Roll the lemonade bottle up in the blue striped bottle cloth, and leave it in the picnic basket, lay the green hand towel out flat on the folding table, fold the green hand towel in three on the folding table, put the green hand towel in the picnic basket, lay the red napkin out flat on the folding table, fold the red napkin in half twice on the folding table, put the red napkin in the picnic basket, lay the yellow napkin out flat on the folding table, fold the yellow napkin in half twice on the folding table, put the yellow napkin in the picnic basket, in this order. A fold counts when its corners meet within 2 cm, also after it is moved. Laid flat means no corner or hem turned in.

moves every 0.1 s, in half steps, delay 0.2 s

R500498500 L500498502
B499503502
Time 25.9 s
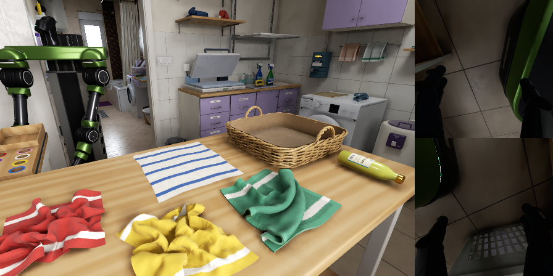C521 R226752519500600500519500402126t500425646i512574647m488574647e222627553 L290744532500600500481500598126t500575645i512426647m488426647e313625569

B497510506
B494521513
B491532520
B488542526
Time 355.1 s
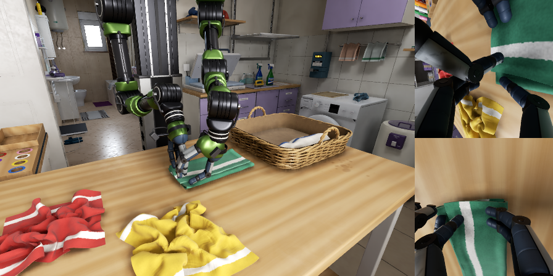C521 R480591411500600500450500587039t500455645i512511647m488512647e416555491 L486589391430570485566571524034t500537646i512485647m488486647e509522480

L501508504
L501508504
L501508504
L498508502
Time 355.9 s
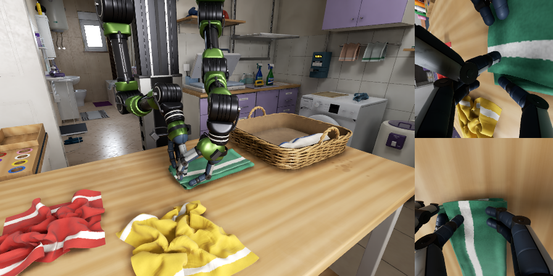C521 R480591411500600500450500587039t500455645i512511647m488512647e416555491 L487591391430570485566571524032t500534645i512485647m488486647e510520480

hold
hold
R500502502
R500504502
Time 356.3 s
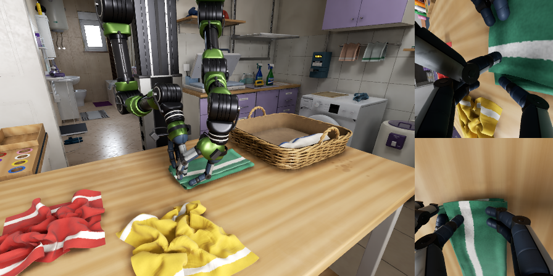C521 R480591411500600500450500587039t500455645i512511647m488512647e416555491 L486590391430570485566571524033t500535645i512485647m488486647e509521480

R500506502 L499500504
R499506504 L499500504498502500500
R499508504
R498508502498500498500
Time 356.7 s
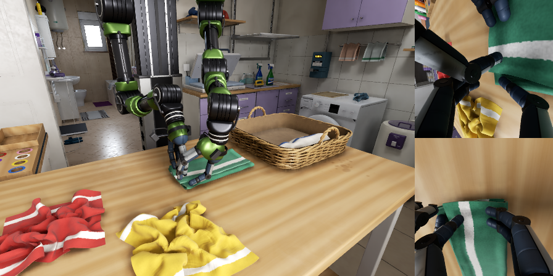C521 R480592411500600500450500587039t500455645i512511647m488512647e416555491 L486590391430570485566571524033t500535645i512485647m488486647e509521480

R500508502 L500502502
R500508502
R500508502
R500508502
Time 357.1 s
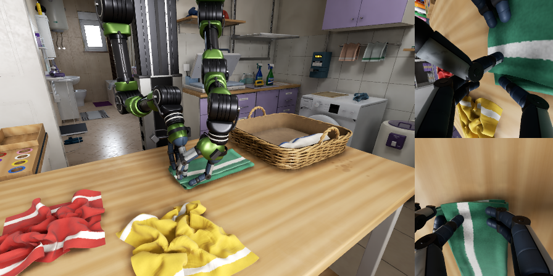C521 R480594411501600499450501587039t500455645i512511647m488512647e415555492 L486591391430570485566571523032t500535645i512485647m488486647e509521480

R500506502
hold
hold
hold
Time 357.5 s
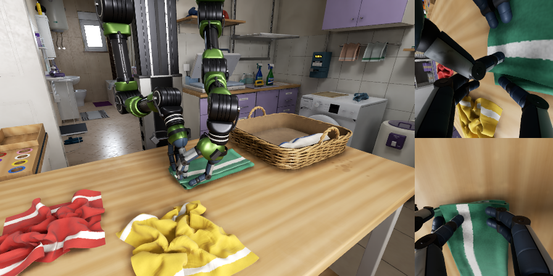C521 R480595411501600499450502587039t500455645i512511647m488511647e415555492 L486591391430570485566571523032t500535645i512485647m488486647e509521480

Rt500519500
Rt500521501
Rt500521500
Rt500514500
Rt500508499
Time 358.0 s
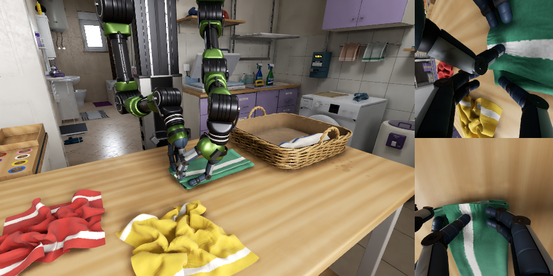C521 R480595411501600499450502587024t500470646i512511647m488511647e415555492 L486591391430570485566571523032t500535645i512485647m488486647e509521480

hold
hold
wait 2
Rt500519497
Rt500523493
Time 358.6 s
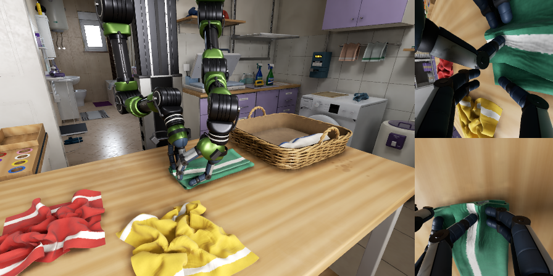C521 R480595411501600499450502587014t500480646i512511647m488511647e415555492 L486591391430570485566571523032t500535645i512485647m488486647e509521480

Rt500523492
Rt500516492
hold
hold
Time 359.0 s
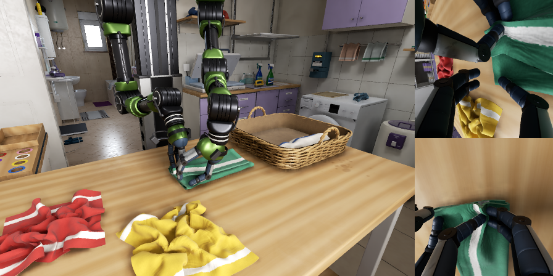C521 R480595411501600499450502587000t500497642i512513647m488513647e415555492 L486591391430570485566571523032t500534645i512485647m488486647e509521480

Ri500497499
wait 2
R499498504
R499496504
R499494504
R498494502498500500500
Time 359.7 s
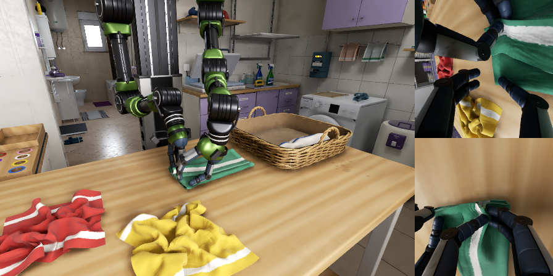C521 R480594411501600499450502587000t500500641i512515648m488514648e415555492 L486591391430570485566571523032t500534645i512485647m488486647e509521480

R500496500
R502496500
R504496497
R507498495
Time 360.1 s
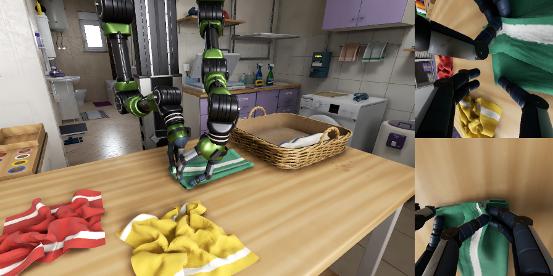C521 R480594411501600498450502587000t500501640i512516648m488515648e415555492 L486591391430570485566571523032t500534645i512485647m488486647e509521480

R509498492
R511498490
R512498488
R514498488
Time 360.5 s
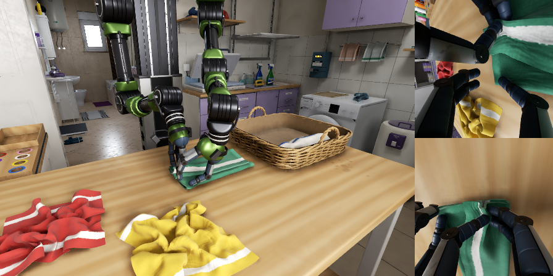C521 R481594410501600498450502587000t500501640i512516648m488516648e416555491 L486591391430570485566571523032t500534645i512485647m488486647e509521480

hold
hold
hold
hold
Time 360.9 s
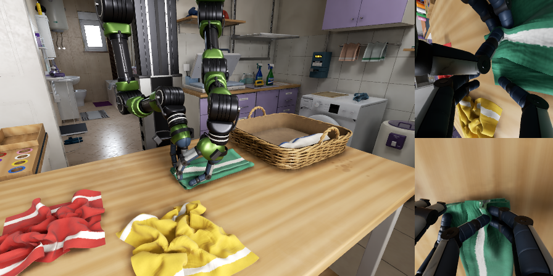C521 R482593408501600498450502587000t500502640i512516648m488516648e417555489 L486591391430570485566571523032t500534645i512485647m488486647e509521480

R497500505
R491500510
R488500514
R487500516
R487500518
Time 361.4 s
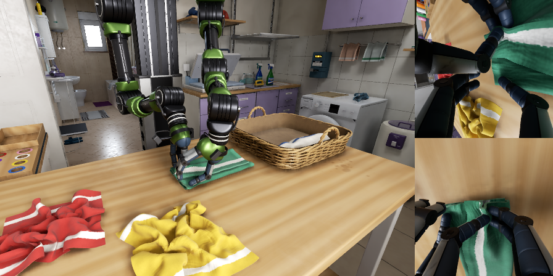C521 R482594409501600498450502587000t500502640i512516648m488516648e417555489 L486591391430570485566571523032t500534645i512485647m488486647e509521480

R487500516
R490500514
hold
hold
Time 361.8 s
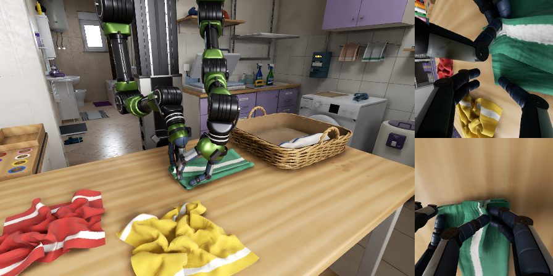C521 R480594411501600498450502587000t500502640i512516648m488516648e415555492 L486591391430570485566571523032t500534645i512485647m488486647e509521480

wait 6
R500496502
R500492502
R500488502
R500486502
